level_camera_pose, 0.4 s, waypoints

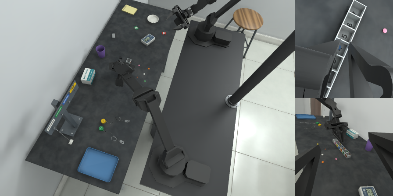R 187 833 936, -78 8 -62, -58 -45 68, 66. L -90 1015 737, 8 81 59, 99 -2 -11, 12. Camera 1073, 5 89 45, 100 -6 0
R547708484422508438442455568066 L477754434508581559599498489012

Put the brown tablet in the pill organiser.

R538712476424517437436458565022 L479748428509579560599498488066
